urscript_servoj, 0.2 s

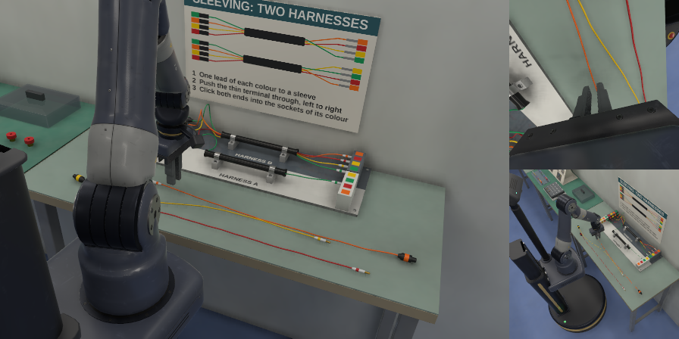R joints -21 31 110 1 39 -71, 387 128 37, 0 1 -100, -100 -2 0, 14. Torso joints 456. Base. Camera -380 -430 691, 76 34 -55, 44 -89 6
servoj([-0.3638, 0.5343, 1.9208, 0.0191, 0.6811, -1.2391])
rq_move(223)
set_torso([0.456])
set_base([0.000, 0.000, 0.0000])

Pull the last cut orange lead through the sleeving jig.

servoj([-0.2945, 0.5657, 1.9548, 0.0117, 0.6170, -1.3037])
set_base([0.000, 0.000, 0.0004])
